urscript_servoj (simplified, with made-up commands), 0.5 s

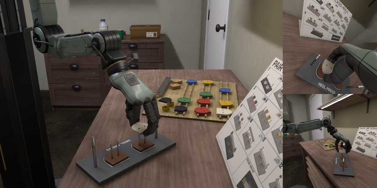R joints 28 0 100 -3 -63 5, 527 -230 81, 0 0 -100, 84 -54 0, 51, tips 20 20 149, 30 90 150, 8 91 150, -13 51 67. Torso joints 802. Base. Camera 737 -925 452, -27 90 -35, 96 28 -2
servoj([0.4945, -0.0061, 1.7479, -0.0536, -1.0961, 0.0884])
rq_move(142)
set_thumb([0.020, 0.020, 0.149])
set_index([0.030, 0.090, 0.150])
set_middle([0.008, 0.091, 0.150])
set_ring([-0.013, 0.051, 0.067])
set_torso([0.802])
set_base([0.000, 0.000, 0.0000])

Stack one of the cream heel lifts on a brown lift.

servoj([0.4944, -0.0079, 1.6751, -0.0564, -1.0215, 0.0935])
rq_move(175)
set_thumb([0.020, 0.030, 0.147])
set_index([0.030, 0.085, 0.150])
set_middle([0.008, 0.086, 0.149])
set_ring([-0.013, 0.051, 0.068])
set_base([0.000, 0.000, 0.0002])
